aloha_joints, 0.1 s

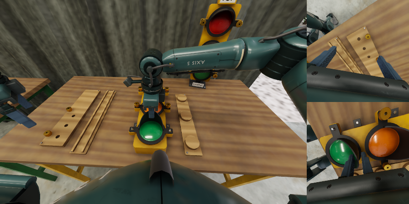R joints 105 12 -100 100 -76 80 -4, 388 26 979, -1 1 -100, 100 0 -1, 20. L joints 107 95 -88 116 97 -107 -20, 318 448 1031, 0 -1 -100, 67 74 -1, 110. Torso joints 375. Base. Head 3 44. Camera 111 4 1307, 72 4 -69, 5 -100 0
[1.860, 1.650, -1.542, 2.019, 1.702, -1.864, -0.341, 1.00, 1.841, 0.203, -1.743, 1.742, -1.321, 1.402, -0.071, 0.18, 0.375, 0.000, 0.000, 0.000, 0.053, 0.767]

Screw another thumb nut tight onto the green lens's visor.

[1.856, 1.646, -1.545, 2.013, 1.698, -1.858, -0.345, 0.64, 1.848, 0.204, -1.735, 1.739, -1.311, 1.411, -0.074, 0.18, 0.375, 0.000, 0.000, 0.000, 0.053, 0.765]
